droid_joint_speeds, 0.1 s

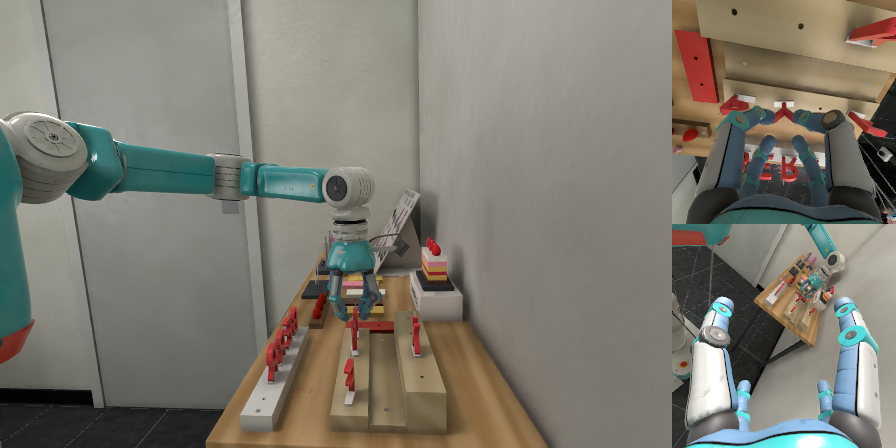R joints 51 34 -16 93 110 -88 50, 447 -91 314, -22 88 -43, 98 19 -11, 126, tips 0 -73 123, 72 0 123, 0 72 123, -72 0 123. L joints 29 81 -33 98 -96 85 -4, 407 498 103, 0 -1 -100, 90 -43 0, 32, tips 0 22 123, 22 0 123, 0 -23 123, -22 0 123. Torso joints 478. Camera 543 -60 340, -27 95 -14, 96 27 -5

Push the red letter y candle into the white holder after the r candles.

[0.00, 0.00, 0.00, 0.00, 0.00, 0.00, 0.00, 0.00, 0.000, 0.000, 0.000, 0.000, 0.000, 0.000, 0.000, 0.000, 0.000, 0.000, 0.000, 0.000, -0.06, -0.11, -0.07, -0.07, -0.12, -0.11, -0.02, 0.83, 0.000, 0.000, 0.000, 0.000, 0.000, 0.000, 0.000, 0.000, 0.000, 0.000, 0.000, 0.000, 0.000]
